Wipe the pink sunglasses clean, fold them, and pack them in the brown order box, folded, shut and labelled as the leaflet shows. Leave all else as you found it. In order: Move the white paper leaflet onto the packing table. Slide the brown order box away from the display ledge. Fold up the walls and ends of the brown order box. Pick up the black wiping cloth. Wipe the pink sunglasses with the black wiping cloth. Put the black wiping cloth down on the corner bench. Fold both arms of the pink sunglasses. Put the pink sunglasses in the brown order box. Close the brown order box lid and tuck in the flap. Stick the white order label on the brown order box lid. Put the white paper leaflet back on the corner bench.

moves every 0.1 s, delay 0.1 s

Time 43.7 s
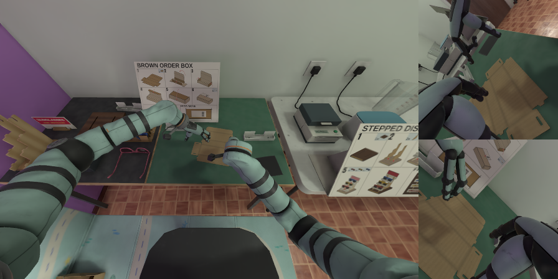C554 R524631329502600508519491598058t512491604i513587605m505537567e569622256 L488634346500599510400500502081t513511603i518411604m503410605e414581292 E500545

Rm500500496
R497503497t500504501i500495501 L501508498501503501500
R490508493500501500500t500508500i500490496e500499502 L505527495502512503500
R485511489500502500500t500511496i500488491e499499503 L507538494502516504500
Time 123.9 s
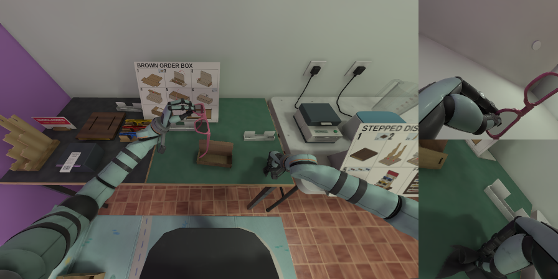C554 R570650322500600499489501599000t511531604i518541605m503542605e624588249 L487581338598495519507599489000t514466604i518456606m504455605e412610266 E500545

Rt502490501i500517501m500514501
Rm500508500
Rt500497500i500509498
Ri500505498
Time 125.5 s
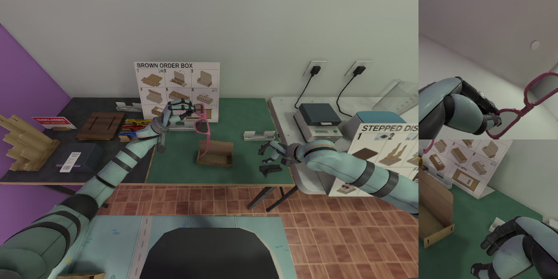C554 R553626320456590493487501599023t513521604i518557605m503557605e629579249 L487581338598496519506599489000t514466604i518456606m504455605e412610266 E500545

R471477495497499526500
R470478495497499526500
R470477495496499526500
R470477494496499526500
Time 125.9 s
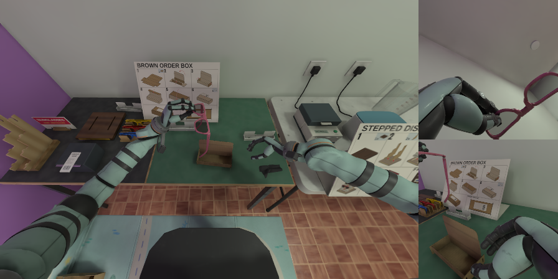C554 R541616318429569488485501599023t513521604i518557605m503557605e628580249 L487581338598496519506599489000t514466604i518456606m504455605e412610266 E500545

R470478494497500526500
R470478495497500526500
R469478495497499525500
R468479494497499525500
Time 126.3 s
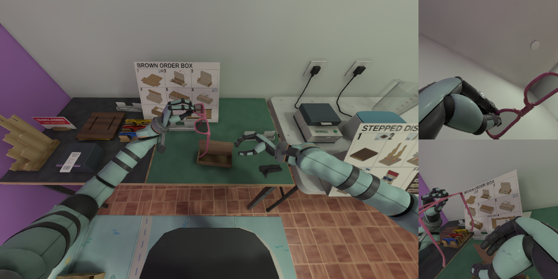C554 R527604316408536485484501599023t513521604i518557605m503557605e625588249 L487581338598496519506599489000t514466604i518456606m504455605e412610266 E500545

R472481495497499522500
R485490497498500512500
R495498498500500504500
L499500499
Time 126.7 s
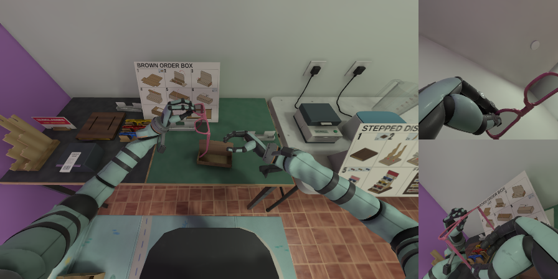C554 R517596314402507483483501598023t513521604i518557605m503557605e617599249 L487581338598496519506599489000t514466604i518456606m504455605e412610266 E500545

R500501499500500500500
hold
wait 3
L499501498
hold
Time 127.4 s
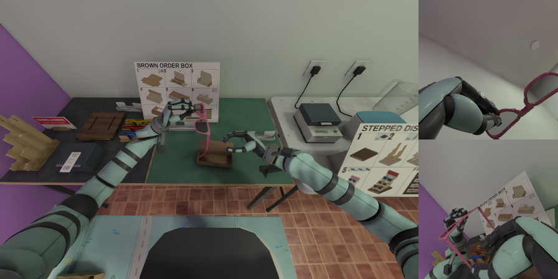C554 R517596314402506483483500598023t513521604i518557605m503557605e616600248 L487581338598496519506599489000t514466604i518456606m504455605e412610266 E500545

L498501499
hold
hold
R484500492t500501500i500499500m500498500e502492513 L499500502
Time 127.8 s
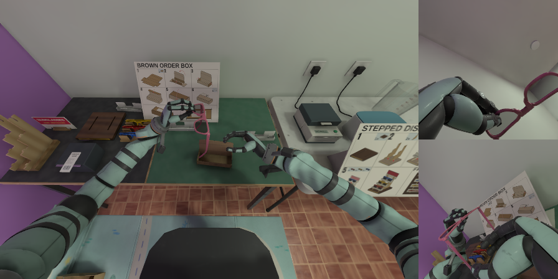C554 R517596314402506483483500598023t513521604i518557605m503557605e616600248 L487581338598496519506599489000t514466604i518456606m504455605e411610266 E500545

R468497484499499501500t500505500i500495500m500495500e490506511 L499500505t505474487i498520489
R466496487i500495500m500495500e473527501 L499500505
R469497494i500495500m500494500e465533497 L499500502
R476498503500501499500t500504500i500494500m500494500e471521505
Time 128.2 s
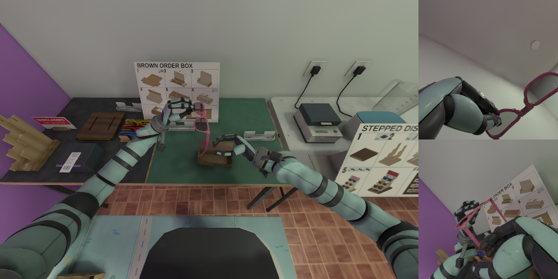C554 R508595310402505482482501598018t513524604i518555605m503555605e610605250 L487581340598496519506599489000t514466604i518456606m504455605e412609267 E500545

R484498512t500504500i500495500m500494500e482508514 L499501500
R490499518t500504500i500494500m500494500e490499519
R494498521t500504500i500494500m500494500e494495520
R496497520t500504500i500494500m500495500
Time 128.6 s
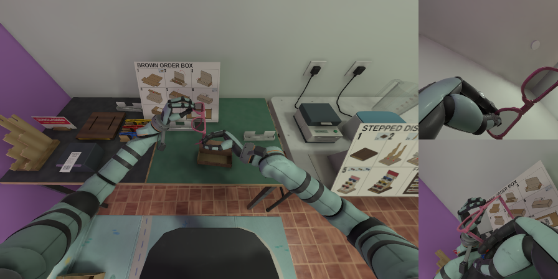C554 R499593313402506482482501598007t513528604i518548605m503548606e602610255 L487581340598496519506599489000t514466604i518456606m504455605e412609268 E500545

R497497517t500504500
R497496515t500505500
R497495515t500505500 L499500499
R497494515t500503499i500497499m501499499
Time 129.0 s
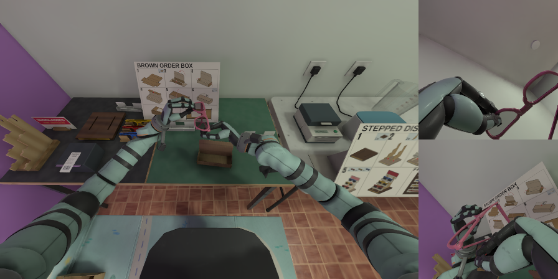C554 R497591322402506482482501598000t513533605i518542606m503542606e600607263 L487581340598496519506599489000t514466605i518456606m504455605e412609268 E500545

R499495514t501510496i499492497m501497498
R510502511t500504498i499496498m500498499e508489507
R521509511i499497499e515488500
R517511523e503493506
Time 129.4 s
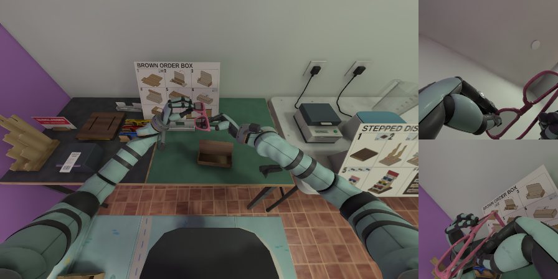C554 R497589328402506482482501598000t513535604i518542605m504541605e601603267 L487581340598496519506599489000t514466605i518456606m504455605e412609268 E500545

R505509539t501504499i500497499
R496508548
R491506549
R485504539
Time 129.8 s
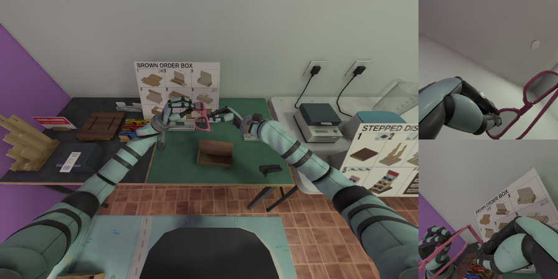C554 R502593341402505482482501598000t512534604i517542605m503541605e595603273 L487581340598496519506599489000t514466605i518456606m504455605e412609268 E500545

R479502526
R478500508
R480499491
R489497482
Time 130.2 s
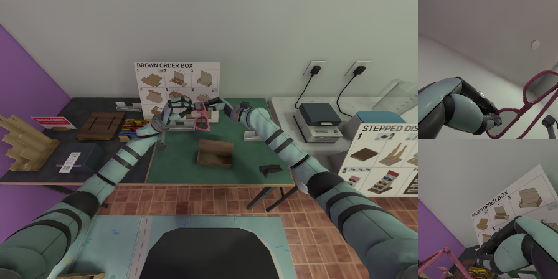C554 R495594355402505482482501598000t512535604i518542605m503541605e583602280 L487581340598496519506599489000t514466605i518456606m504455605e412609267 E500545

R499497478t501503499
R503497477 Lt504474487i498520490m500508496
R503497478i500497499
R502496480
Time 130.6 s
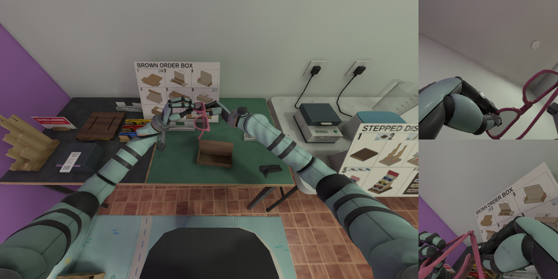C554 R493593347402506483483501599000t512534604i518542605m503541605e589601278 L487581340598496519506599489000t514466605i518456606m503455605e412609268 E500545

R502494482
R502493483
R503493484e514491498
R508498490e514492497
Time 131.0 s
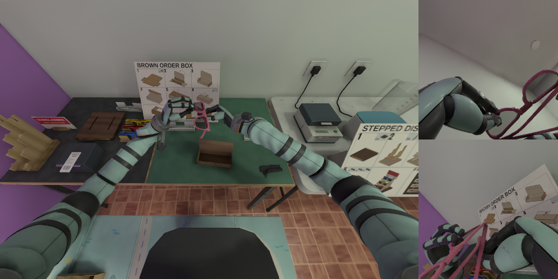C554 R494590339402506483483501599000t512534604i518542606m503541605e596599276 L487581340598496519506599489000t514466604i518456606m503455605e412609268 E500545

R514505496t501506498i499495498
R517508499t502515494i498489495m501496498
R517507500t503524488i498483492m501493496
R510505500t504525487i498483491m501492495
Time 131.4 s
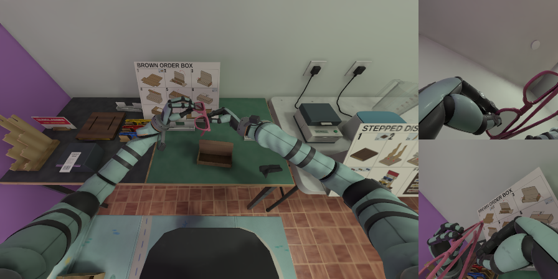C554 R500591337402506483483501598000t512535604i517541605m503540605e601598273 L487581340598496519506599489000t514466604i518456606m503455605e412609268 E500545

hold
hold
Rt504519490i498487493m501494497
Rt503511495i499493497m500497499
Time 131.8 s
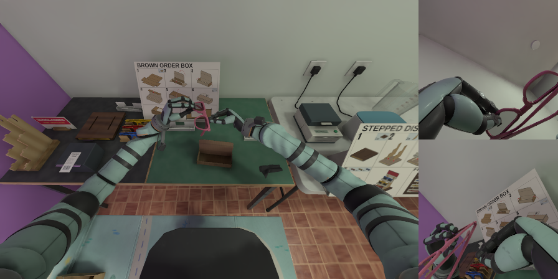C554 R503592337402506482482501598000t511539603i518539604m503540604e602599271 L487581340598496519506599489000t514466604i518456606m503455605e412609268 E500545

R493500496499500500500t502502499i500498500m500499500
R486500493498500499500t501498500i500501500m500501500
R483499491497500498500t500497500i499500500m500501500 Lt503474487
R484498491497500498500
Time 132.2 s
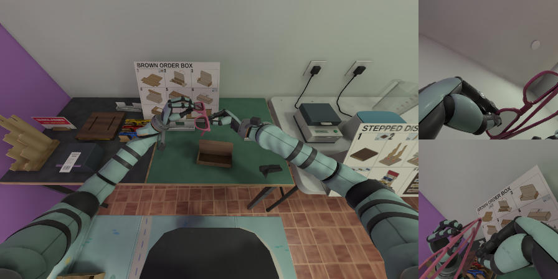C554 R499592335402506482483504598000t511536603i519540605m503541605e602597273 L487581340598496519506599489000t514466604i518456606m503455605e412609268 E500545

R489496494t500501499
R496493498
R499493500i500499500
R500494500
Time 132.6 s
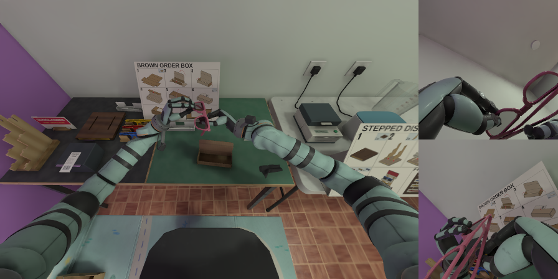C554 R496589334402507482483506598000t511535603i519541605m503541605e601596275 L487581340598496519506599489000t513466604i518456606m503455605e412609268 E500545

R506499500m501499500
R513505501
R517508502e516483500
R517508502t500502500e510496494
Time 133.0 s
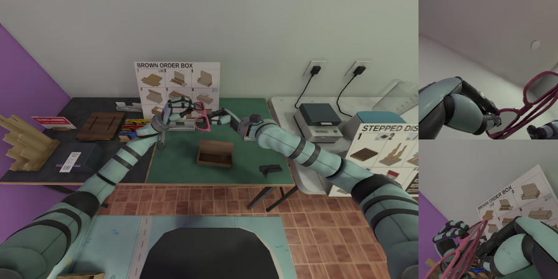C554 R499589334402507482483506598000t511535603i519541605m503541605e604593275 L487581340598496519506599489000t513466604i518456606m503455605e412609268 E500545

R511506501e504504493
Re501502498
Ri500498499
hold
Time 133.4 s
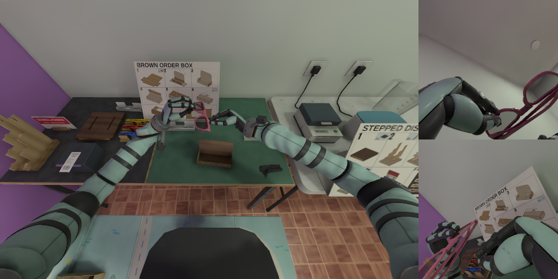C554 R504591335402507482483506598000t511535603i519541605m504541605e607593273 L487581340598496519506599489000t513466604i518456606m503455605e412609268 E500545

R501500499
R517501501500500498500t500492502i500508502m499509502
R534502502500501495500t500472504i501528504m499530504 L499502498
R537507497501505489500t499460501i502543500m499541501 L501507491497495503500
R531513490502507483500t500461497i501538497m501538498 L503513484494489507500i498521489
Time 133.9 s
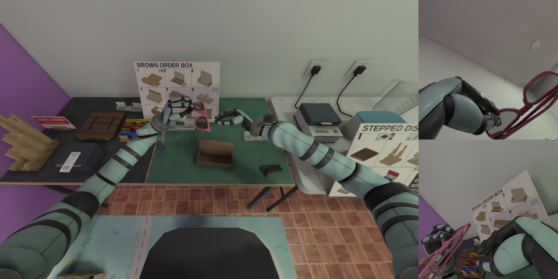C554 R512592336402511483484507598010t511528605i520550607m503550608e611592269 L487581340598496519506599489000t513466604i518456606m503455605e412609267 E500545

R526520485502507480500i498525495 L503515480493487508500
R522528485502508480500t501488497i497511497m501511497 L502516479492487508500
R520534489502508482500 L503516480492487508500
R518538491502507483500 L504516481492486508500
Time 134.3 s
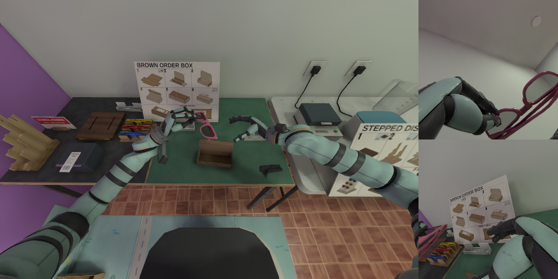C554 R523599332406534493495506600081t511492604i520587605m503587606e621584262 L489587334594508534499598481000t513466604i517456606m503455605e408614254 E500545

R515541491502506485500t501500500m500501500 L504516482492486508500
R513542491502505486500 L504516483493487508500
R513542491501505487500 L504516485493487508500
R513540492501505488500 L504516487492487508500
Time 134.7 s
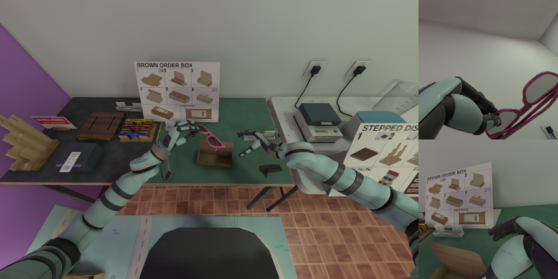C554 R532619328419558505508502600081t512490603i518590604m504590605e620592252 L491595326581527553491594466000t513466604i517456606m503455605e407618240 E500545

R507526495501503492500 L505516489492487508500
R501510498 L505516490492486508500
R500503499500501499500 L504516493492486508500
L505517495492487508500t503475488e519507489
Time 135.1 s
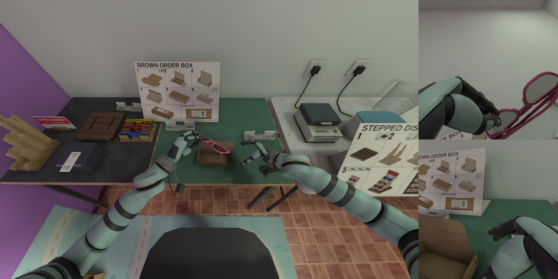C554 R537631326426567509512500599081t513490603i518590604m504590605e618598247 L492602322564543564489587453000t513466604i517456606m503455605e413622231 E500545

L505516496492487508500e523507491
L505516498492486508500e528508491
L505516500492486509500
R499500499 L505517501492486509500e531506497
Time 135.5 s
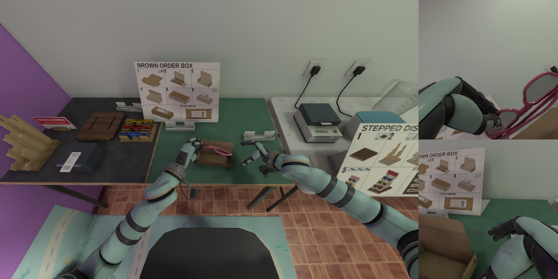C554 R537631326426567510513500599081t513490603i518590604m504590605e618598247 L494610321544558569490579440000t513466604i517456606m503455605e424626225 E500545

L505517502492487508500e528504501
L505518503492487508500e527502505
L506521505492487508500e523501510
L505525508493487507500e518501516
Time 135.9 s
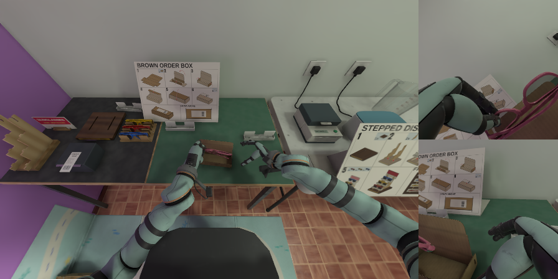C554 R537631326426567510513500599081t513490603i518590604m504590605e618598247 L496618322521571568493570429000t513466605i517456606m503455605e436628225 E500545

L504527511495492505500e505500522
L502527512498497502500e493498524
L500518508e493498516
Le498499507
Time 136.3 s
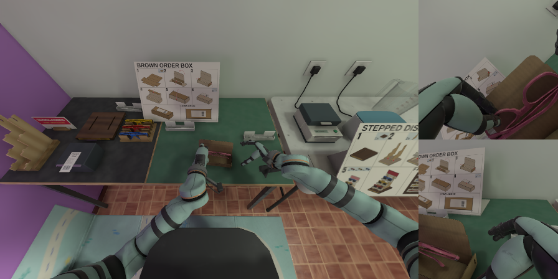C554 R536631326426567510513500599081t513490603i518590604m504590605e618598247 L497628326508576564498564424000t513466605i517456606m503455605e438628233 E500545

hold
hold
L500510504500501500500
L501519507500502499500
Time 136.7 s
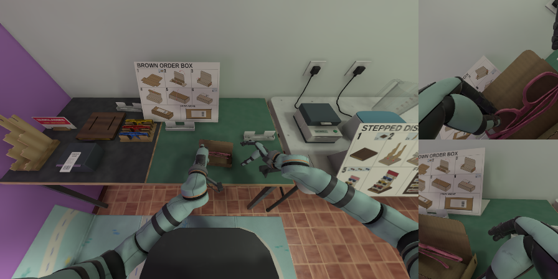C554 R536631326426567510513500599081t513490603i518590604m504590605e618599247 L498631327507576564498564423000t513466605i517456606m503455605e437627234 E500545

L500519507
L500516505
L500513503
L500511501
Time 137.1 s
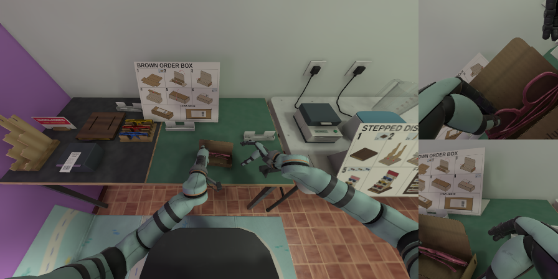C554 R536631326426567510513500599081t513490603i518590604m504590605e618598247 L498638331509576564497564424000t513466605i517456606m503455605e437627236 E500545

L499509500
L499507499t502474488
hold
L499502499
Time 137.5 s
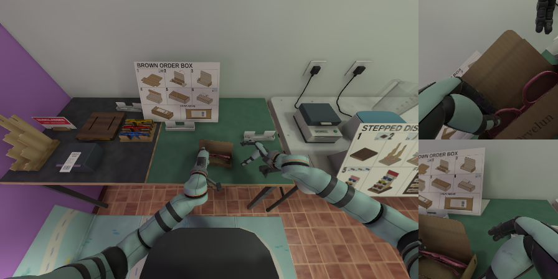C554 R536631326426567510513500599081t513490603i518590604m504590605e618598247 L498642331509576564497564424000t513466605i517456606m503455605e437627236 E500545

hold
hold
Lt502480491i499516492m501507496
Lt500493498i500506498m501502499
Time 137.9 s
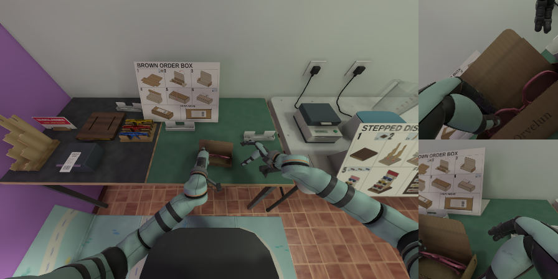C554 R536631326426567510513500599081t513490603i518590604m504590605e618598247 L498642331509576564497564423000t512466605i517456606m503455605e437627236 E500545

Lt500501500i500499500m500499500
Lt500501500m500499500
Lt500501500i499498500m499498500
Lt500502500i499498500m500498500
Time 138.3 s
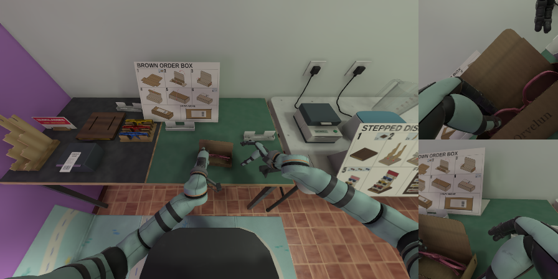C554 R536631326426567510513500599081t513490603i518590604m504590605e618598247 L498642331509576564497564423002t513469605i517454606m503454606e437627236 E500545

Lt500505499i499493499m500495499
Li500494499
Li501496500m501497500
Lt500501500i501499500
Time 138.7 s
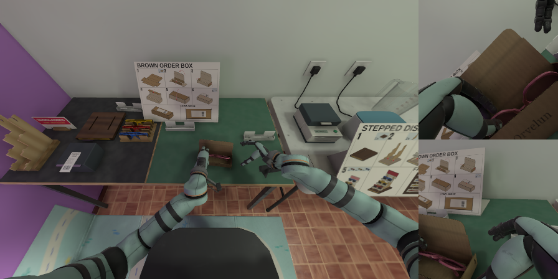C554 R536631326426567510513500599081t513490603i518590604m504590605e618598247 L498642331509576564497564423011t512472604i517449605m503449605e437627236 E500545

L499501499499500500500
L499502498493500501500e502499504
L499502498486499502500
L499501497483500502500e504498514
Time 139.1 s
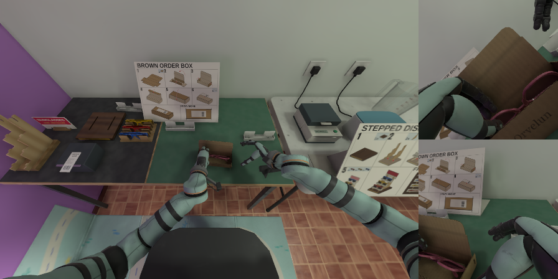C554 R536631326426567510513500599081t513490603i518590604m504590605e618599247 L498643331509579560497561421012t513473604i517449605m503449605e437627237 E500545

L500500497481500502500e500496523
L499499498479500502500e503495526
L499497497479500503500e507494525
L500495496483500502500e510495519
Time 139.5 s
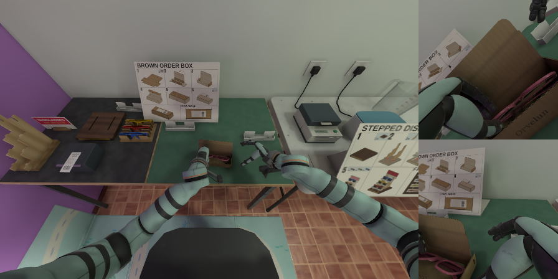C554 R536631326426567510513500599081t513490603i518590604m504590605e618599247 L498643329505595531495532405012t513473604i517449605m504449605e438626244 E500545

L500492496489500501500e509496513
L499488495e502497510
L498484494502500500500e494497509
L498477492505500499500e490496510
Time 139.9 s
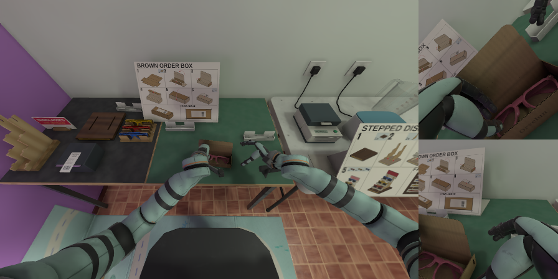C554 R536631326426567510513500599081t513490603i518590604m504590605e618599247 L498638327504598519495519402012t513473604i517449605m504449605e439624251 E500545

L498471492506500499500e491495513
L499481495e496496510
L499495498
hold
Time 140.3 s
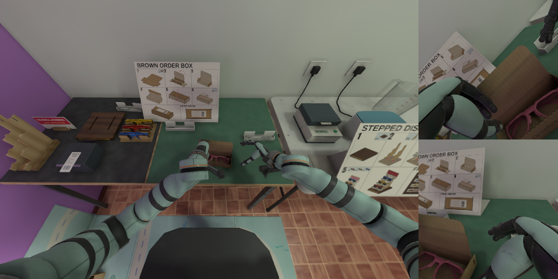C554 R536631326426567510513500599081t513490603i518590604m504590605e618599247 L497629324504597525495526403012t513473604i517449605m504449605e435622255 E500545

hold
R490508500 L511485503500502501500t500503500i500497500m500497500e508492521
R481516501500499500500 L522469509501504502500t500507500i500493500m500492500e513482540
R479518502 L521471520503504502500t500507500e510476545
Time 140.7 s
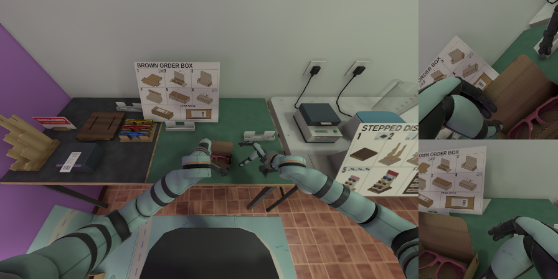C554 R534633326426567509513500599081t513490603i518590604m504590605e617600247 L501624326504597526492526404014t512474605i517447605m504447605e436621259 E500545

R481517502 L515479530504503501500m500495500e504474542
R483516501 L509488536505501499500e501476534
R485514501 L505498536506500499500
R486512500 L501510523e500493508
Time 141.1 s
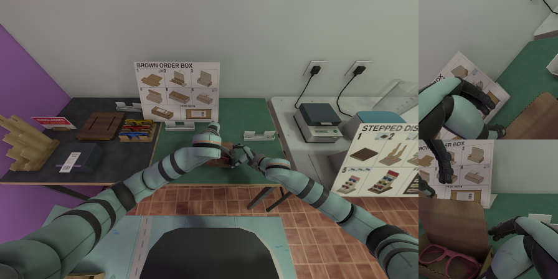C554 R526641327426567509512500599081t513490603i518590604m504590605e609607248 L507616340503595532489532406026t512480604i517442605m503441605e438610276 E500545

R487511500 L499519508502501499500
R488511500 L499515501
R489509501
R493505500
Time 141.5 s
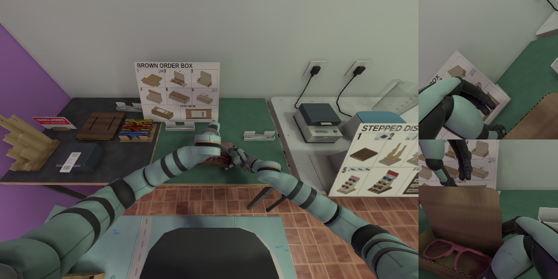C554 R520645328426567509512500599081t513490603i518590604m504590605e603612249 L508621344504594534489534407026t512480604i517442605m503441605e437609277 E500545

hold
hold
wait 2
Rt500510501i500494501m500494500
Rt500516501i500489501m500489500
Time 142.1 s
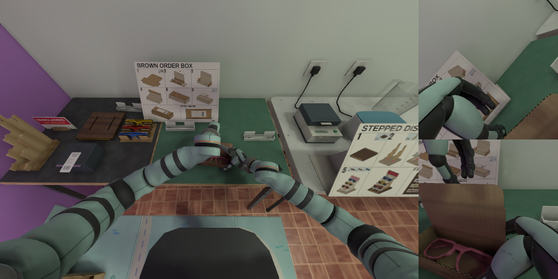C554 R519646328426567509512500599081t513490603i518589604m504590605e601613249 L508621344504594534489534407026t512480604i517442605m503441605e437609277 E500545

Rt500515501i500487501m500488500
Rt500505500i500488500m500488500
Rt500501500i499500500m500501500
Rt500505500i500501500m500502500
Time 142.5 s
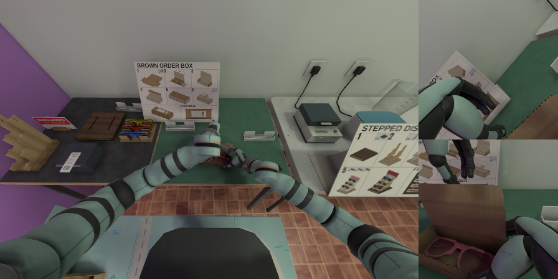C554 R519646328426567509512500599060t513503604i518576605m504577605e601613249 L508621344504594534489534407026t512480604i517442605m503441605e437609277 E500545

Rt500508500m500503500
Rt500509500i500496500m500498500
Ri500495500m500497500 L499502494
Ri500494500m500497500 L497504484
